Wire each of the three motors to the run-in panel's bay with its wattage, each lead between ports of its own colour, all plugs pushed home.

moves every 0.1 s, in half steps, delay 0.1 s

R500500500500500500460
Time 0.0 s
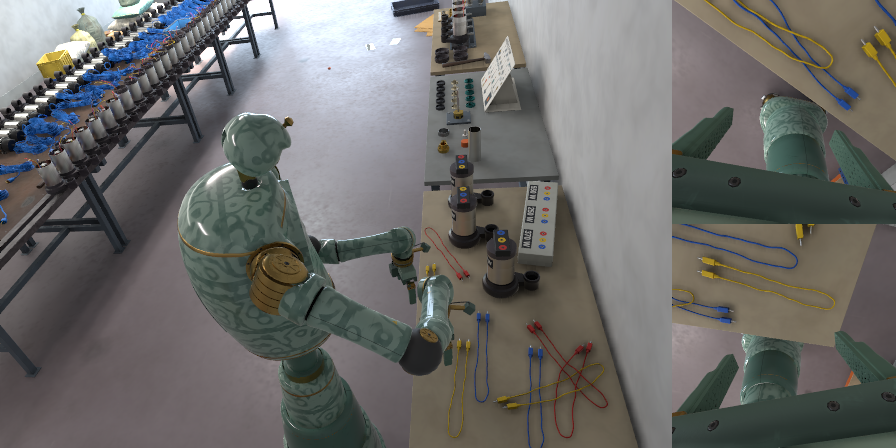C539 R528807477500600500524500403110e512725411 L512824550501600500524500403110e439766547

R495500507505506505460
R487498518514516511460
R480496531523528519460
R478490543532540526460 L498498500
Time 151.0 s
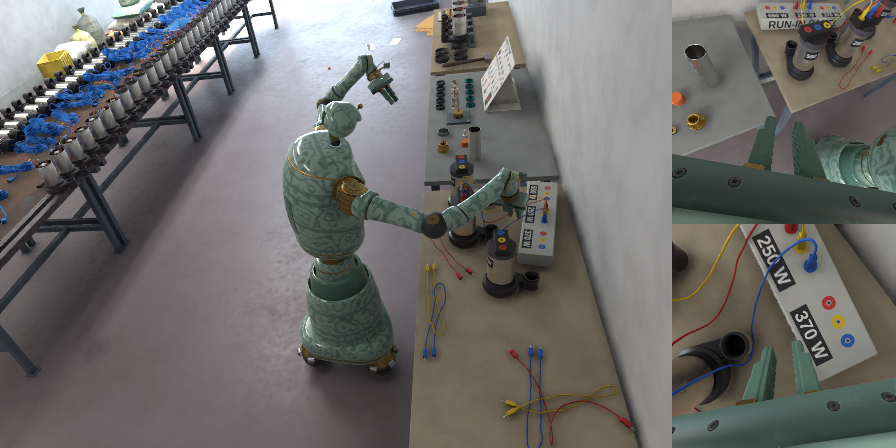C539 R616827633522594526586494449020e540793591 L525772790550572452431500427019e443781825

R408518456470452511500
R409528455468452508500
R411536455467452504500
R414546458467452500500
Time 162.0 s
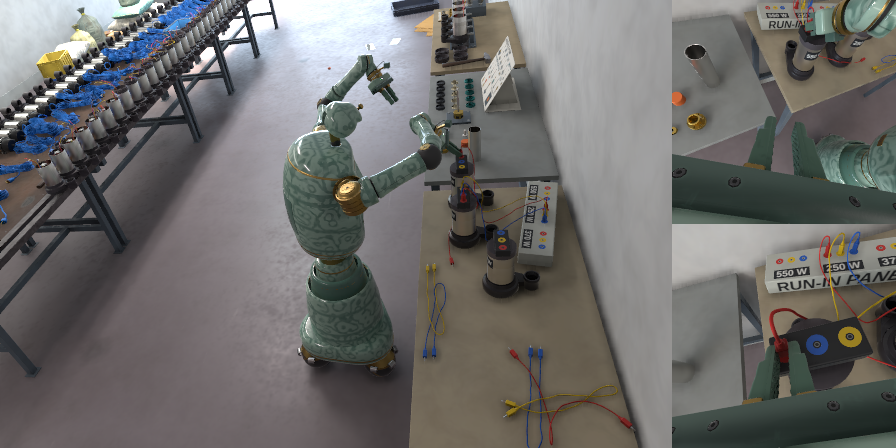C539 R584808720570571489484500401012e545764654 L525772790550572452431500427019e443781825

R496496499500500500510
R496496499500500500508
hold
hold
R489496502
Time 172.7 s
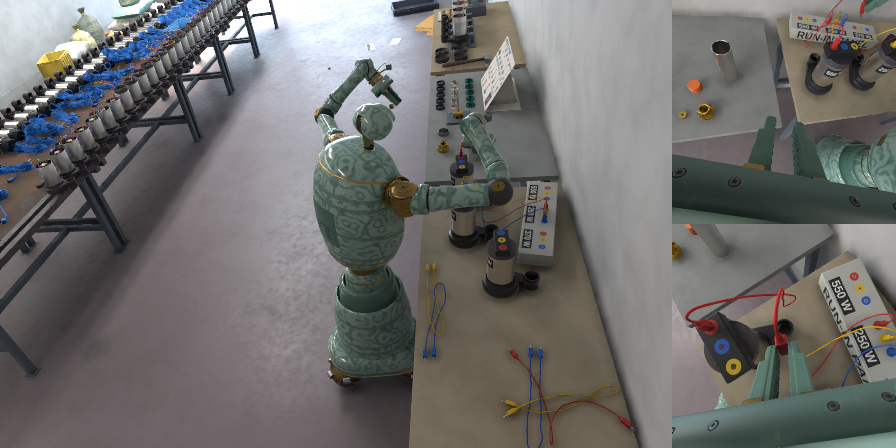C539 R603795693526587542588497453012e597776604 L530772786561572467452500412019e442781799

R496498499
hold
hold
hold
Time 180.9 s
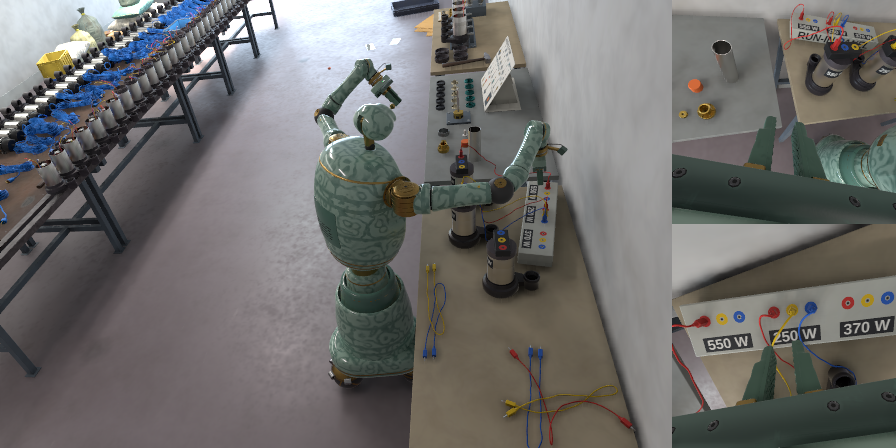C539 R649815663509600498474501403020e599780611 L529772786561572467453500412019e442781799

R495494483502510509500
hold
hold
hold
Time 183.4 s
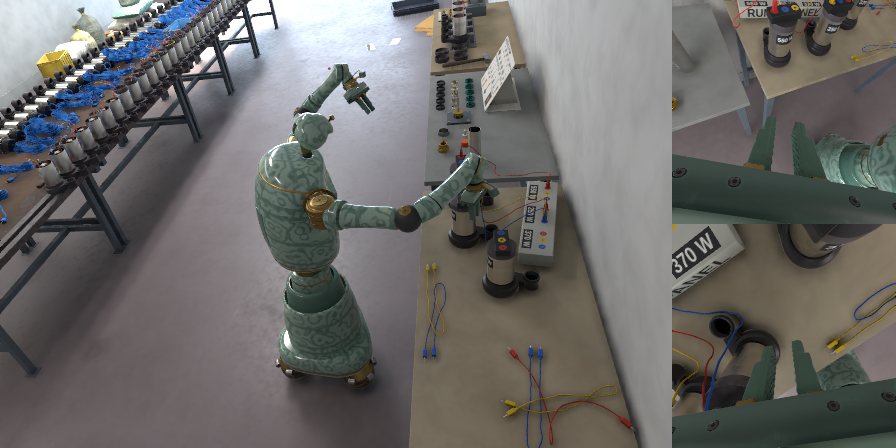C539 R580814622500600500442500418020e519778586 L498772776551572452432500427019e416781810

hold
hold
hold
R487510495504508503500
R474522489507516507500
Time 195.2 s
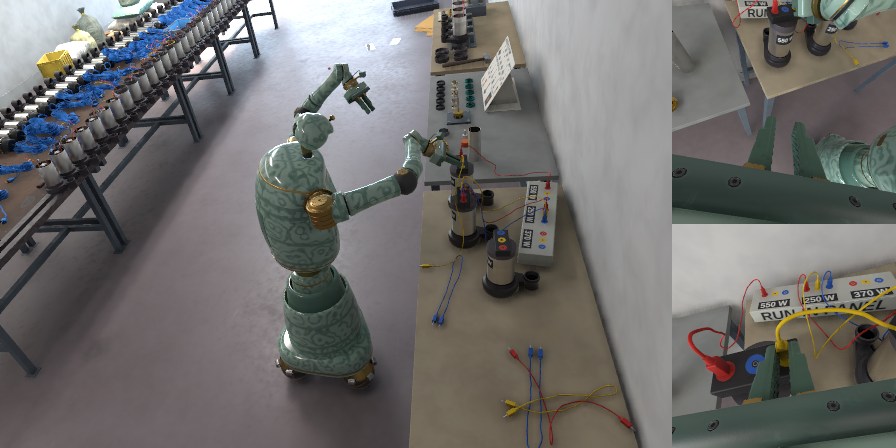C539 R582807702584553486484500401012e521777638 L498772776551572452432500427019e416781810

hold
hold
R490494500e500492502
R471484503e498482498
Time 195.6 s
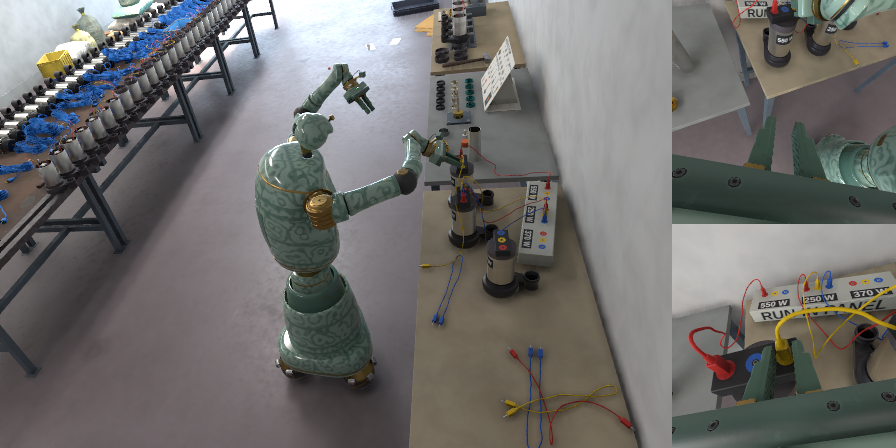C539 R581807702584553486484500401020e521777638 L497772776551572452432500427019e416781810

R453472499500498502500
R443460489501494506500
R442472463503488517500
R446508427503480529500
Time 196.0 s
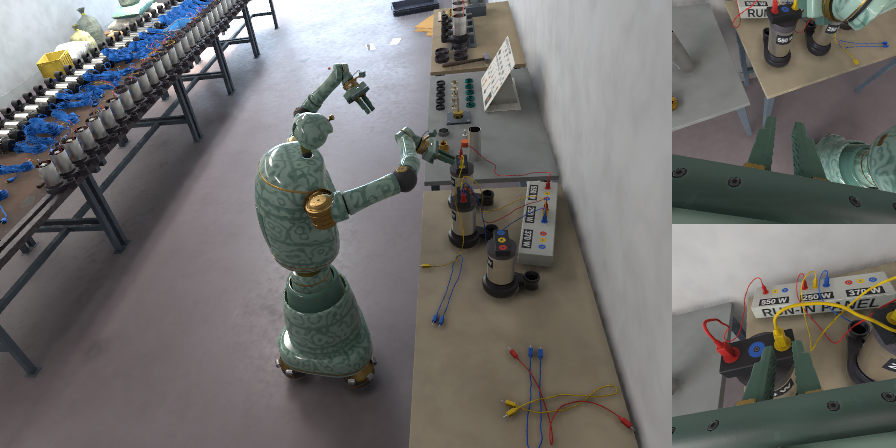C539 R571801701582556490488500401020e522771631 L497772776551572452432500427019e416781810

R451538401501476537500
R453550394499474538500
R455552392497472540500
R459554391497472540500
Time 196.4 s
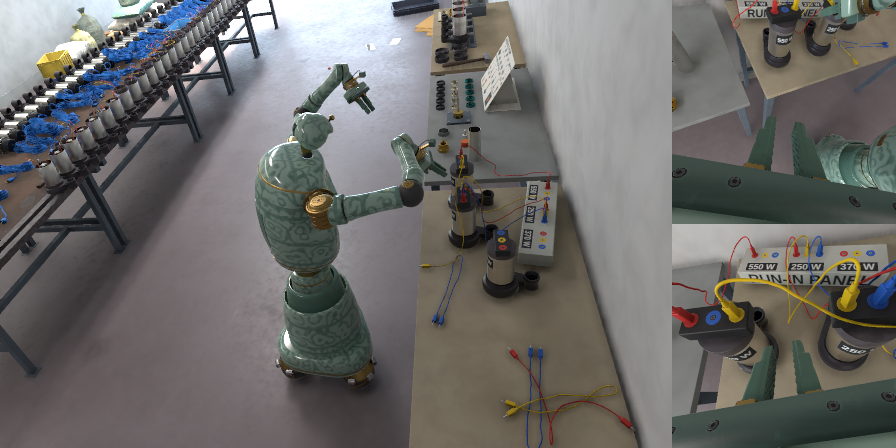C539 R562807683569573502503500400020e524773609 L498772776551572452432500427019e416781810

R462554385494470542500
R465554384490470541500
R469552384489470539500
R473550383487470538500
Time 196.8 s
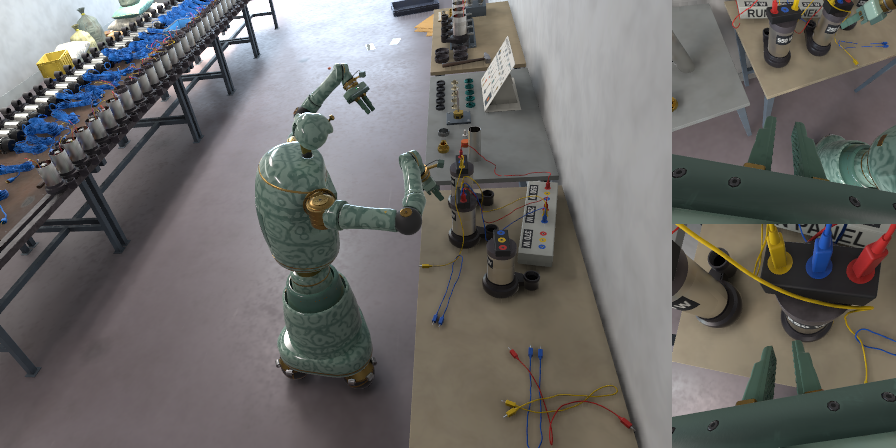C539 R553819656540591511528499404020e515782577 L498772776551572452432500427019e416781810

R476550379485470538500
R478548378483470536500
R480548376481470535500
R484546377479470535500
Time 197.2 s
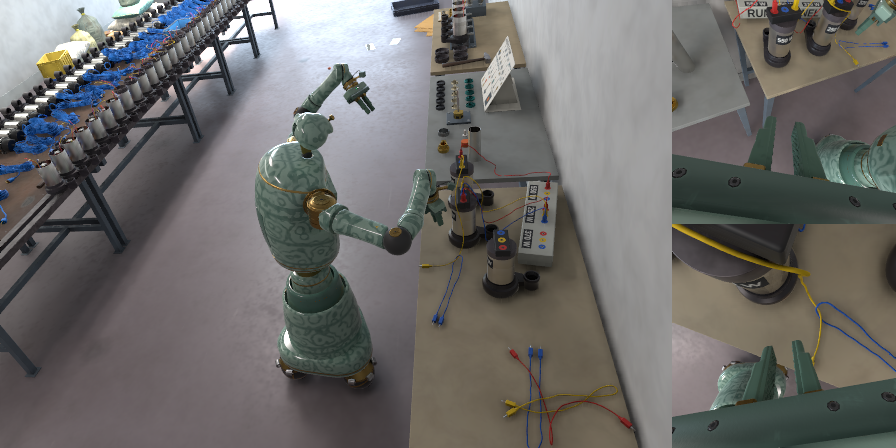C539 R548829634516598508547499412020e507785565 L498772776551572452432500427019e416781810

R486546377478468532500
R487546373474468530500
R487546372472470529500
R489544372472470529500
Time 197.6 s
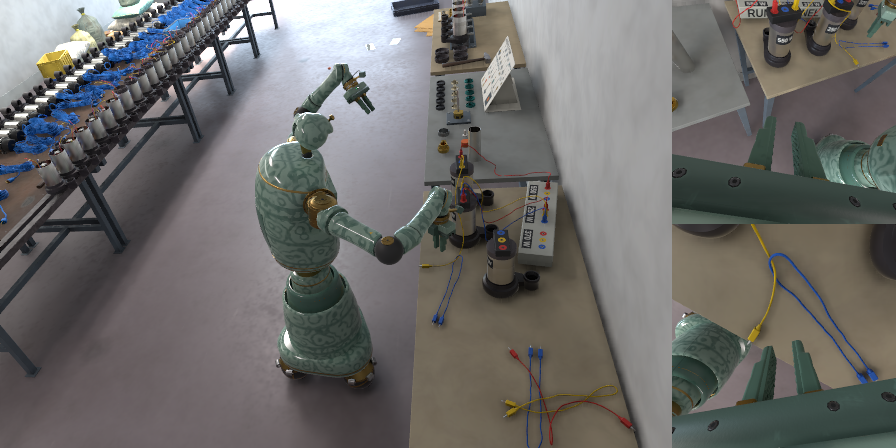C539 R545838608493599493566500425020e500786558 L498772776551572452432500427019e416781810

R491544372471468527500
R491542372469470523500
R492538380468472520500
R492532391470474517500
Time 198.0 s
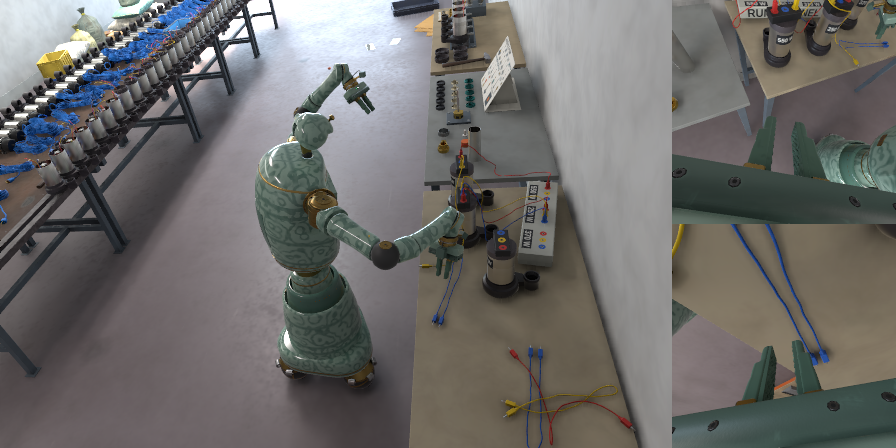C539 R543848581478593470581500442020e497789556 L498772776551572452432500427019e416781810

R494526411475478514500
R496520434482484509500
R497512461489490506500
R497504481
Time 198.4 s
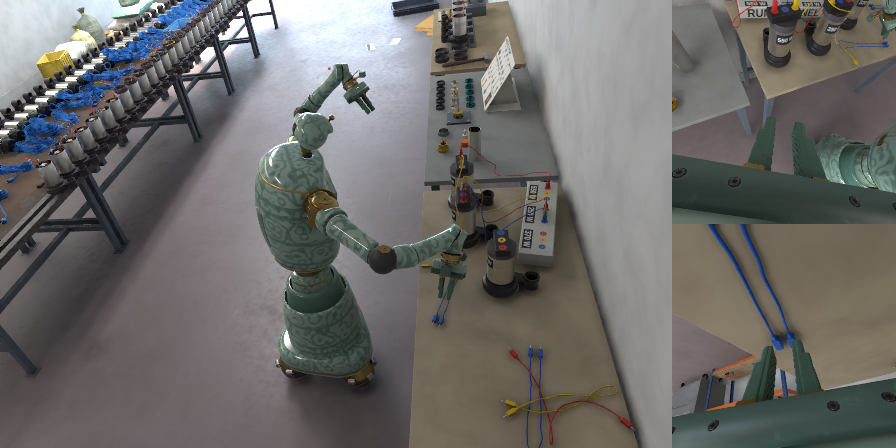C539 R542854562475583451589500455020e495791554 L498772776551572452432500427019e416781810

R499500496498500500500
R500500500
hold
R496504491504500499500
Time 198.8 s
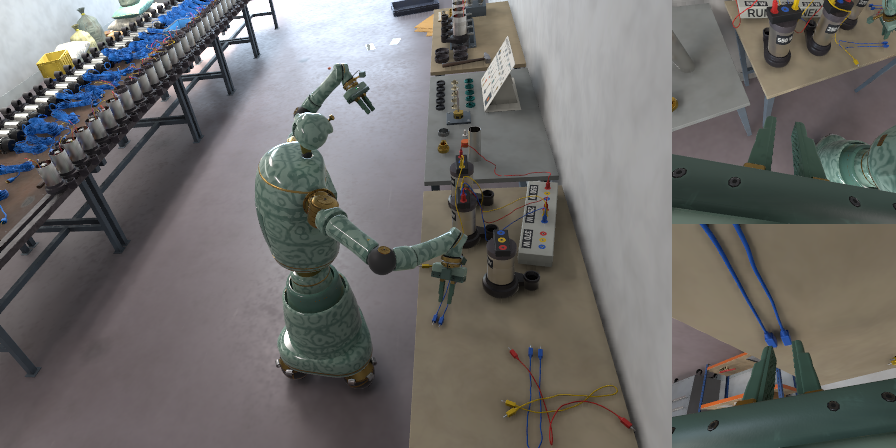C539 R542854560475582448590500456020e494792554 L497772776551572452432500427019e416781810

R490508476511498494500
R483514458520498490500
R478518445529498487500
R477518439531496485500
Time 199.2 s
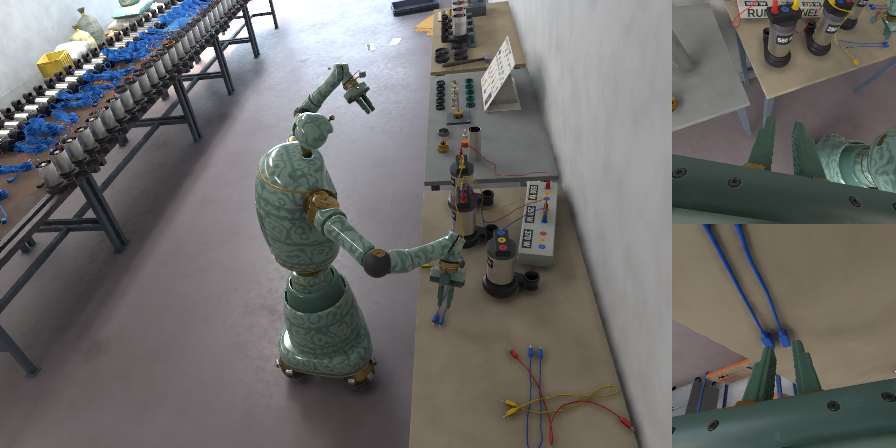C539 R540856555479587455590500457020e488791550 L498772776551572452432500427019e416781810

R478518441529496485500
R484520454523496488500
R493524474514498492500
R498526489
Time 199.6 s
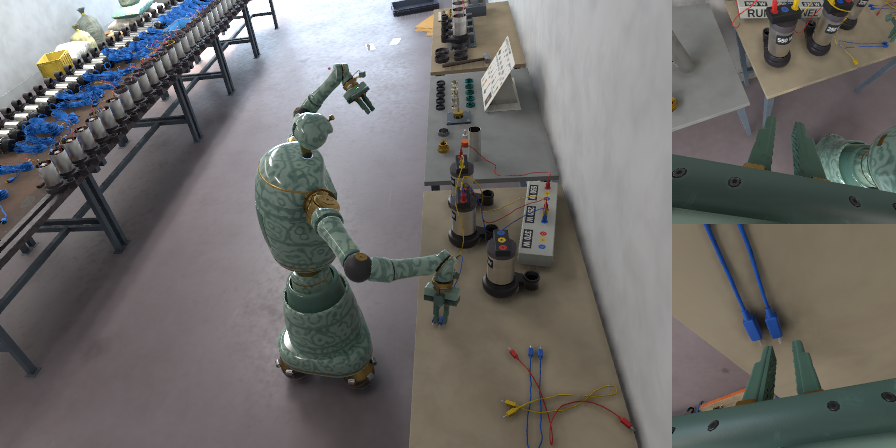C539 R536861543489596475591500460020e475785542 L497772776551572452432500427019e416781810

R498524498
R498516502
R498508500
hold
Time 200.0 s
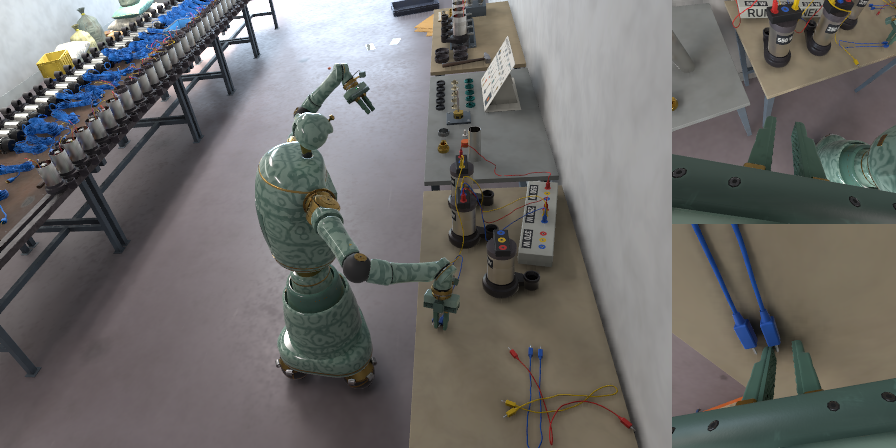C539 R536866542490596476591500460020e475786542 L498772776551572452432500427019e416781810

hold
R500498502502500500480
hold
hold
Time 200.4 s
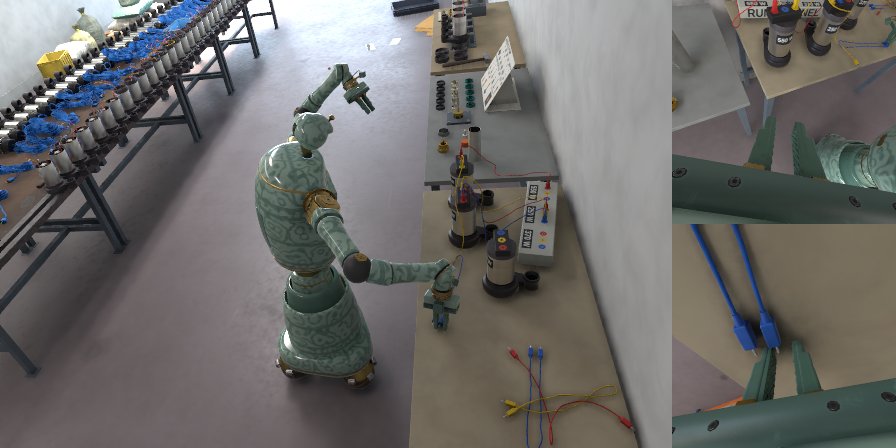C539 R536866542490597476591500460009e475786542 L498772776551572452432500427019e416781810

hold
R500500498
R505500497
R507498495
R505498497
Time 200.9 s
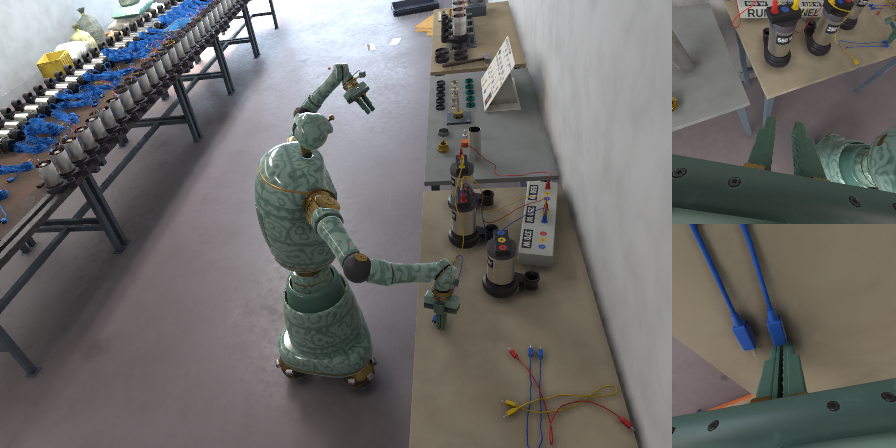C539 R536866542489597477591500460002e476786542 L497772776551572452432500427019e416781810

R502500500500500500518
hold
hold
hold
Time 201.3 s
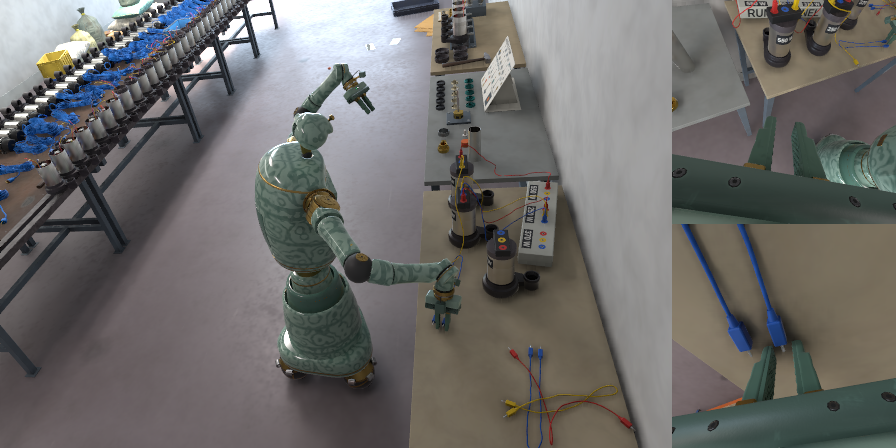C539 R537866542489597477591500459020e476787543 L497772776551572452432500427019e416781810

R498496500
R500478502498500500500
R502462509496500501500
R511462528484500507500
R519470550473500511500
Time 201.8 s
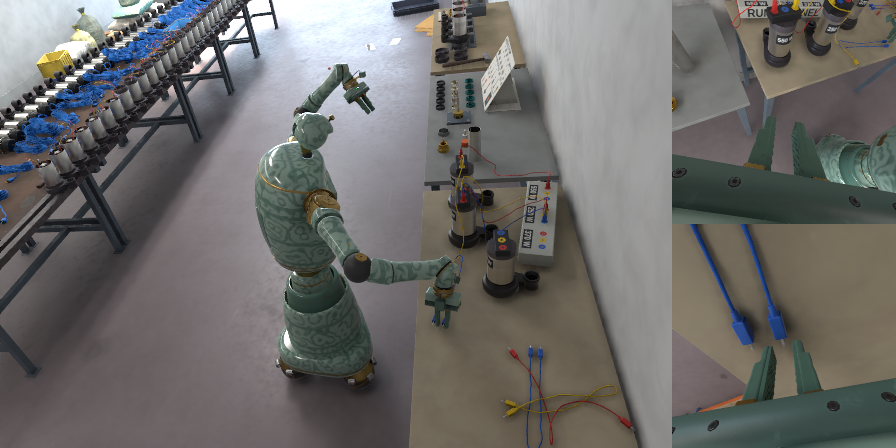C539 R537862543489596475591500460020e476786542 L497772776551572452432500427019e416781810

R525478562467500514500
R525478560467500514500
R519482548473500511500
R512488533480500508500
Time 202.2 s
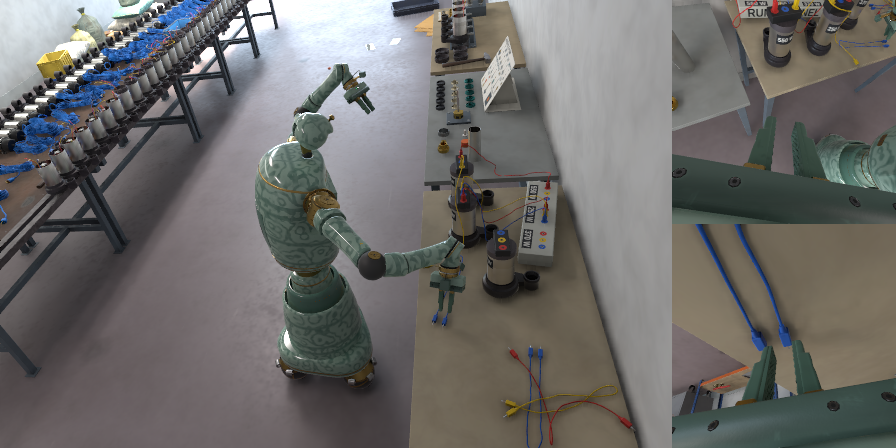C539 R543856556480586453592500460020e491792552 L498772776551572452432500427019e416781810

R507492518
hold
hold
hold
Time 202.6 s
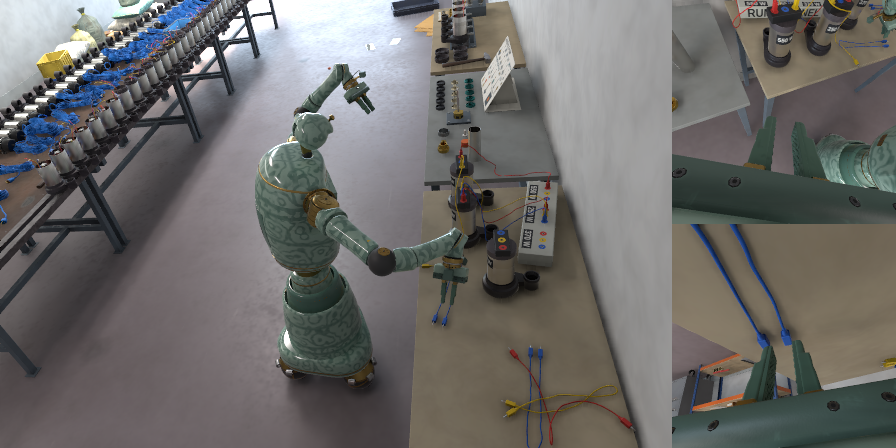C539 R544855559477582448592499460020e494793554 L498772776551572452432500427019e416781810

hold
R492514480
R485528463500500502500
R482538454
R484540456
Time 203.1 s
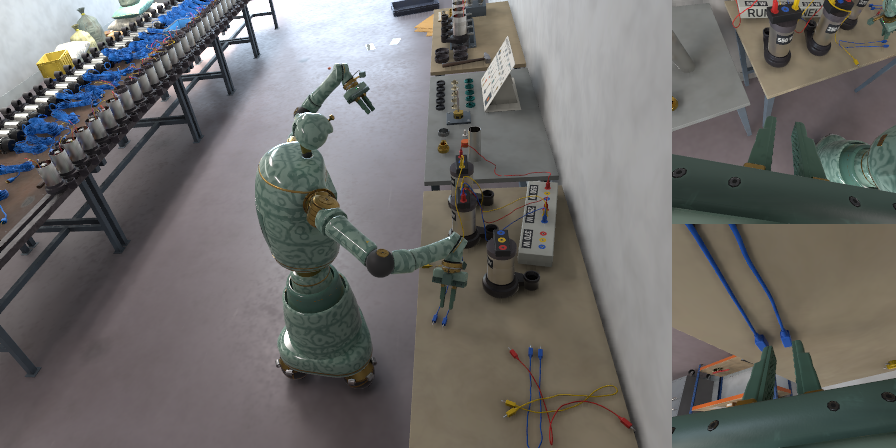C539 R542859554476582448591500460020e491794552 L497772776551572452432500427019e416781810

R487536469
R493526484
R497514493
R498504498
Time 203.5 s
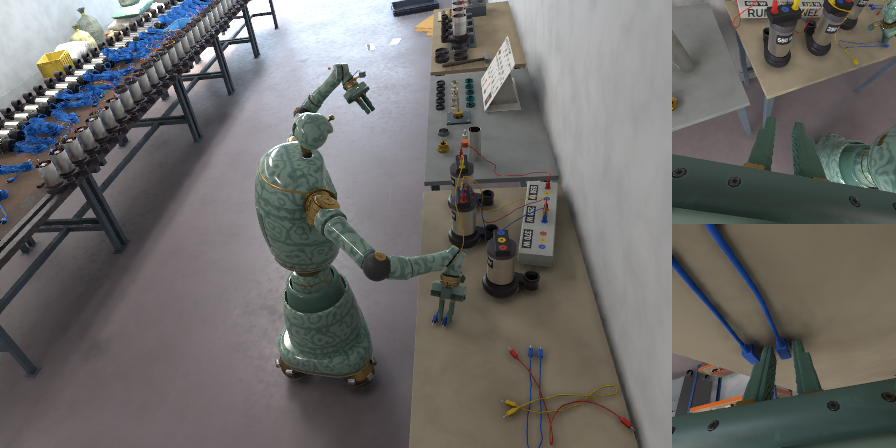C539 R540866548476582448592501460020e490795551 L497772776551572452432500427019e416781810

hold
hold
R498504500500500500480
hold
hold
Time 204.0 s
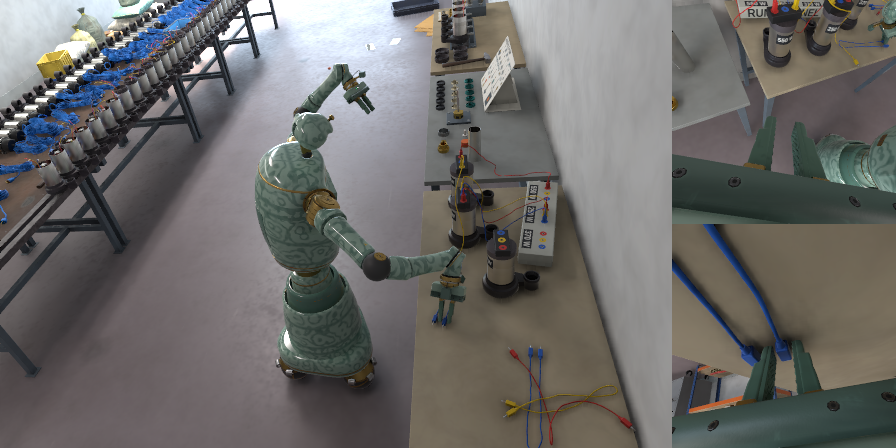C539 R540866548477582448592500460012e490795551 L497772776551572452432500427019e416781810

hold
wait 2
R498482500
R499460506
R500442533507506495500
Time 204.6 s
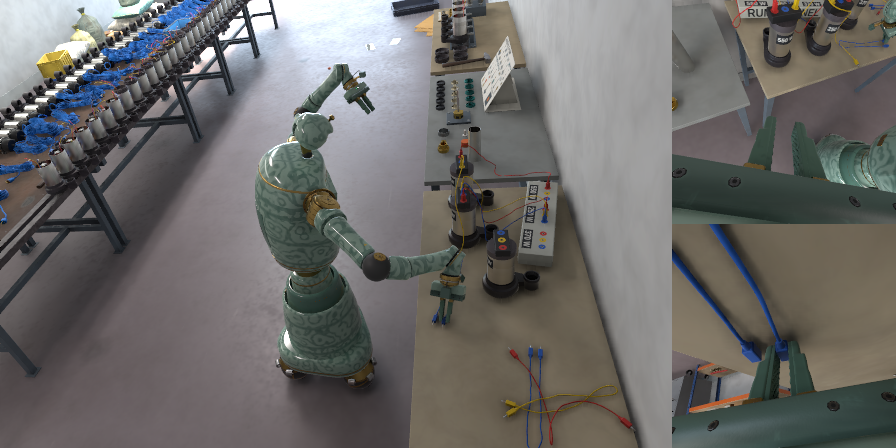C539 R540863548477582448592500460012e489795551 L498772776551572452432500427019e416781810

R500436565514514492500
R503442594520522490500
R505452617525526488500
R503456627525526486500
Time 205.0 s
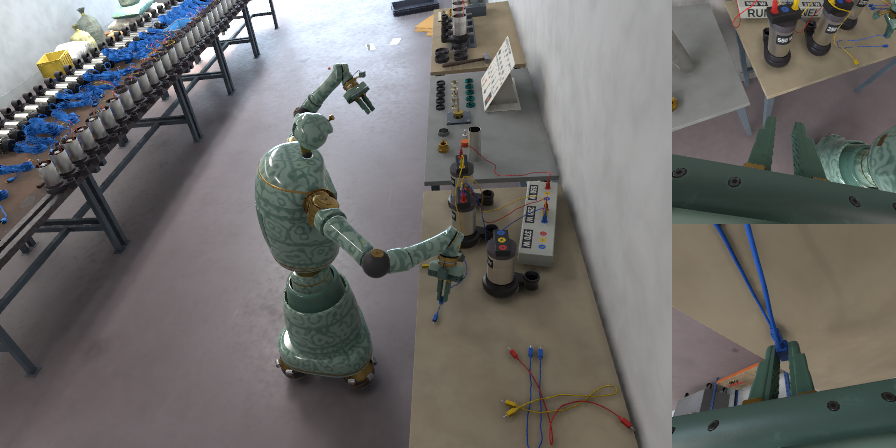C539 R540850567478590462585499447012e491790551 L498772776551572452432500427019e416781810

R500456628525526484500
R500454628526526482500
R503454627524526482500
R503456627522526482500
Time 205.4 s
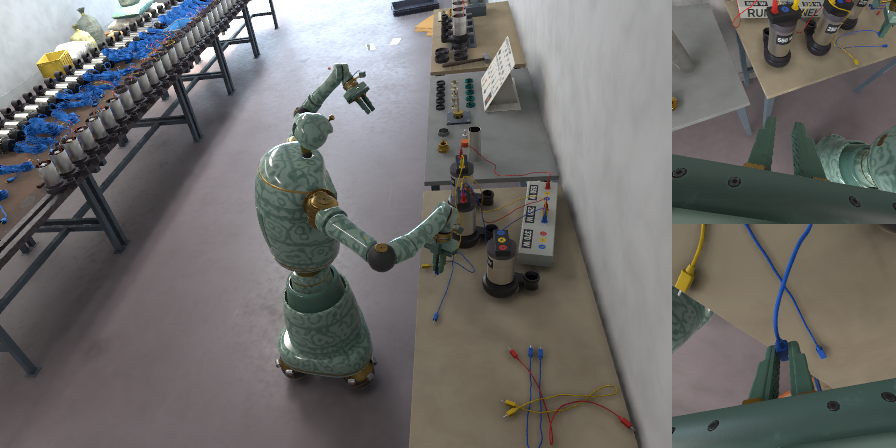C539 R541840594484597482574499432012e496788555 L497772776551572452432500427019e416781810

R502454629522526480500
R505452625520526479500
R507452625519526477500
R511452624519528475500
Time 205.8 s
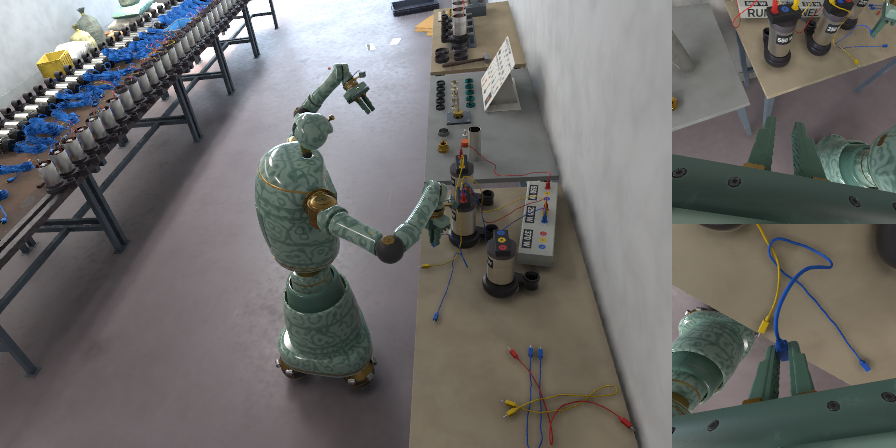C539 R542830621498600497559499419012e504785562 L497772776551572452432500427019e416781810

R513452625519528475500
R516450623517528475500
R518450621515530472500
R524448621514530470500
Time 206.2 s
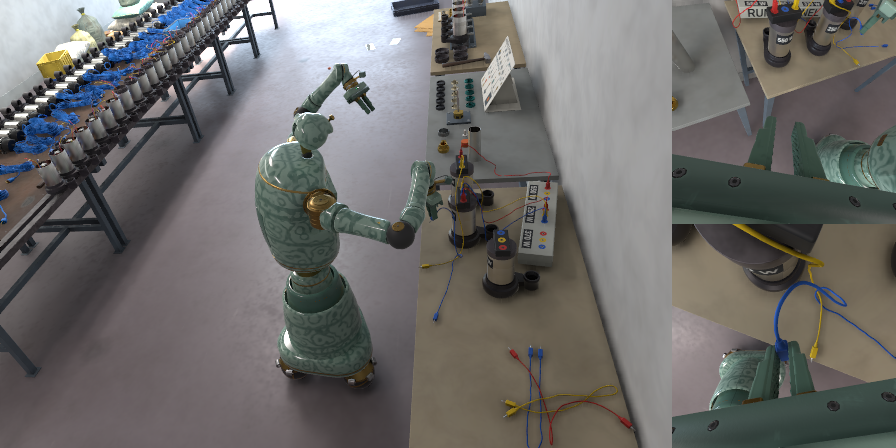C539 R545821644515599506543499410012e511782571 L498772776551572452432500427019e416781810

R531446618512530470500
R536446614510530467500
R540444613509532465500
R545444608507530465500
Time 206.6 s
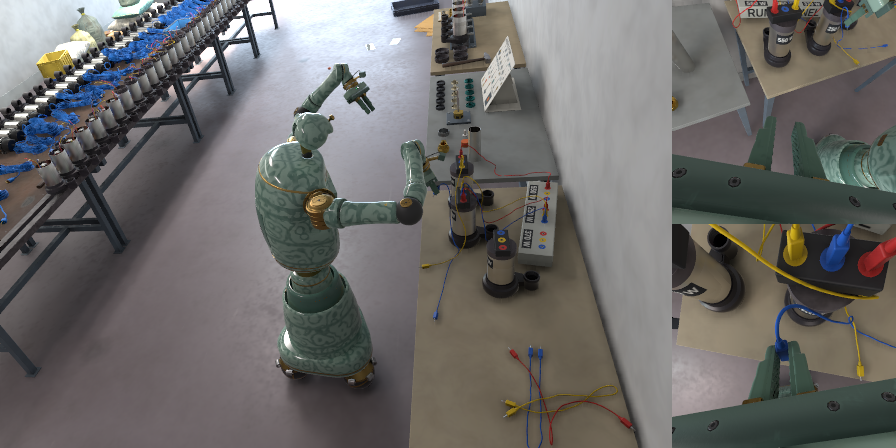C539 R553809671541591506518499402012e522772597 L498772776551572452432500427019e416781810

R551442607505528462500
R558442602505526462500
R563440599503526462500
R568438594499522461500
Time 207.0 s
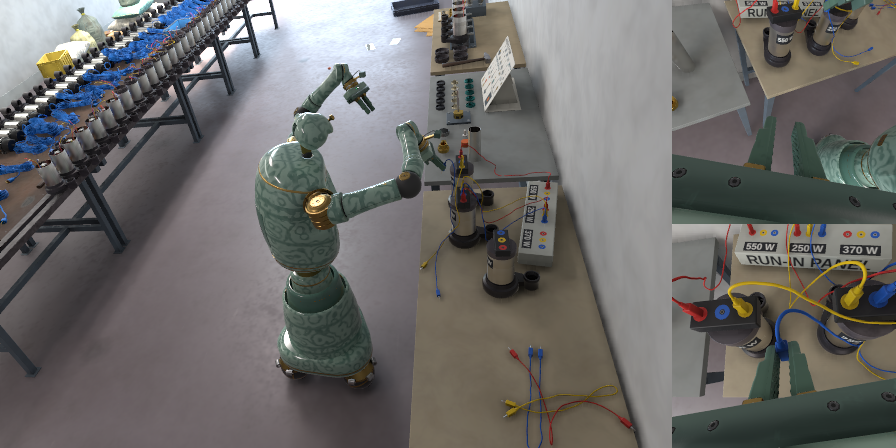C539 R564798691561579499499499400012e523766616 L498772776551572452432500427019e416781810

R571442589497520461500
R568462574496516465500
R561488556497510471500
R544522528499504482500
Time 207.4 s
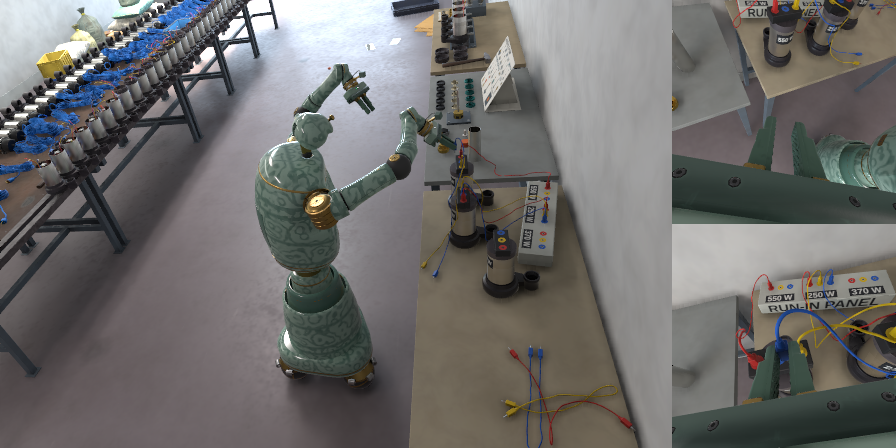C539 R580789710579561487484499401012e515765648 L497772776551572452432500427019e416781810

R527544507
R517550497
R513542496
R507524497
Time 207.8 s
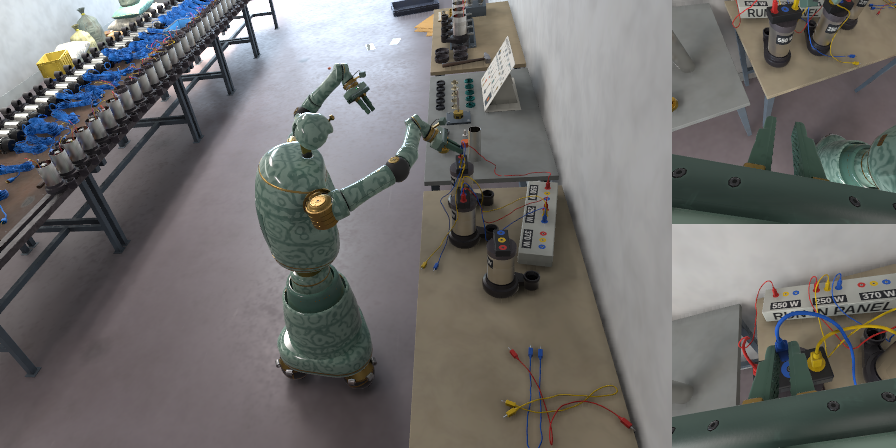C539 R584799711581558487484500401012e516771649 L498772776551572452432500427019e416781810

hold
hold
hold
hold
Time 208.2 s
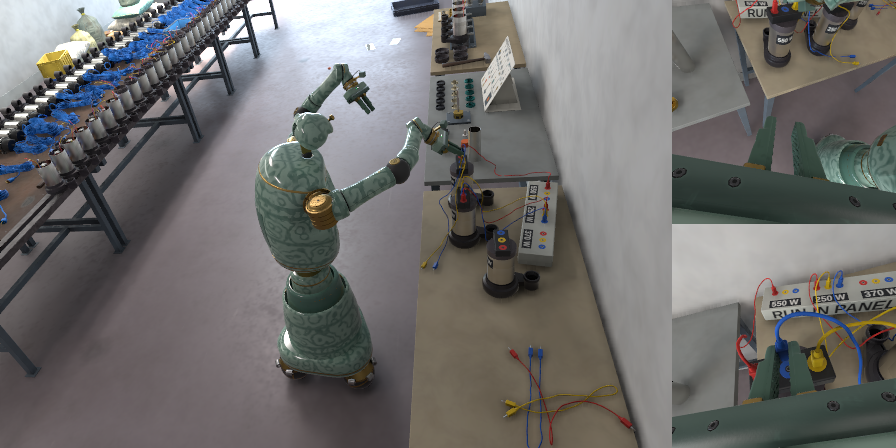C539 R585800710581558487484500401012e516771649 L498772776551572452432500427019e416781810

hold
hold
hold
hold
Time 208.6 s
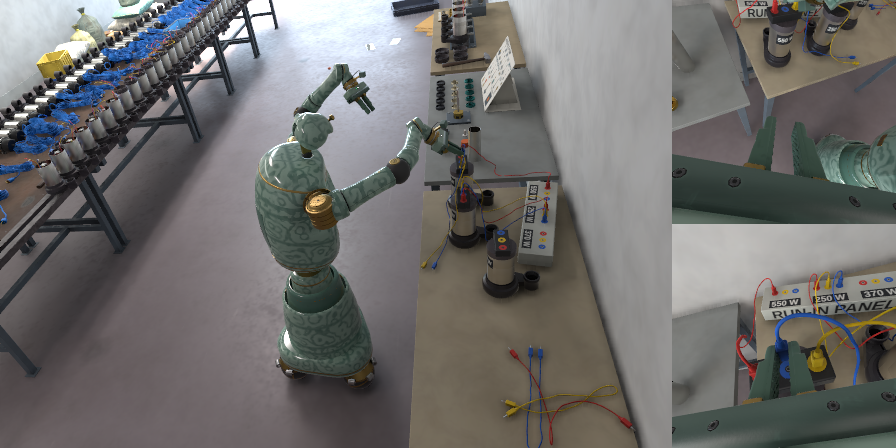C539 R585800710581558487484500401012e516771649 L498772776551572452432500427019e416781810

hold
R493508503
R489516506
R491518504
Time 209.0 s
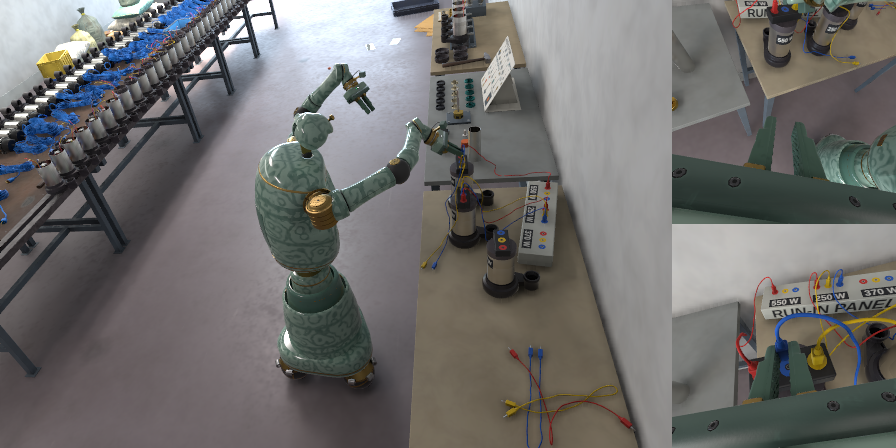C539 R584802711581558487484500401012e516772649 L498772776551572452432500427019e416781810

R496514501
R498512500
R498510498
hold
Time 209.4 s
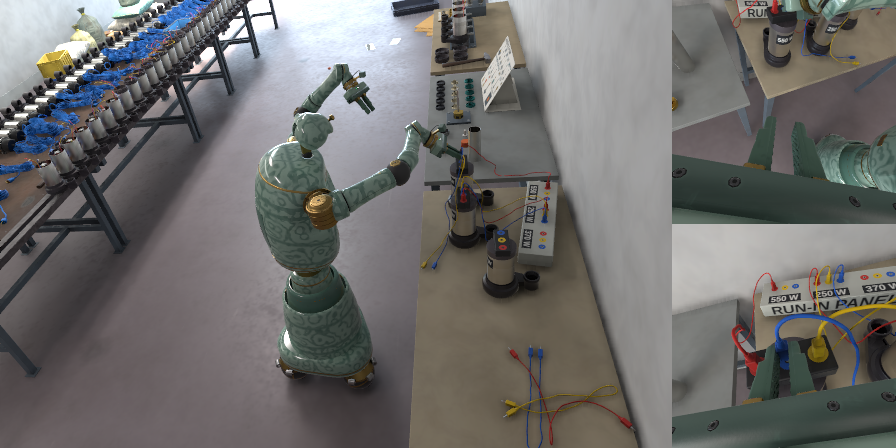C539 R583804711581558487484500401012e516774649 L498772776551572452432500427019e416781810

R498504500
R498502500
hold
hold
R498506500
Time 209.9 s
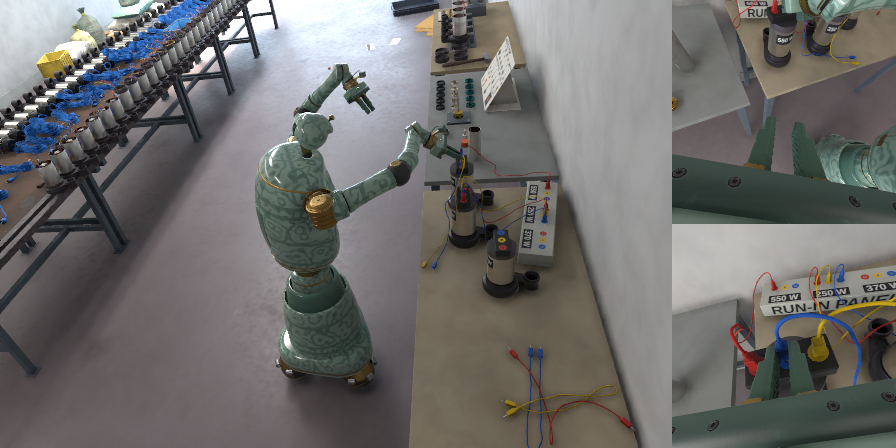C539 R583805711581557487484500401012e516774649 L498772776551572452432500427019e416781810

R500512498500500502500
R500516498499500504500
R502520498
R502522498501500506500
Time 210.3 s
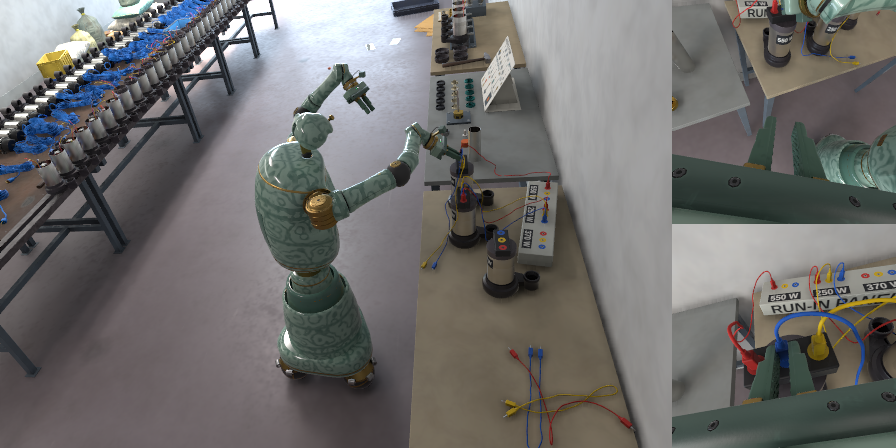C539 R583806711581558487484500401012e516775649 L497772776551572452432500427019e416781810

R502518498
R502518498
hold
R502512498499500504500
R500506498500500502500
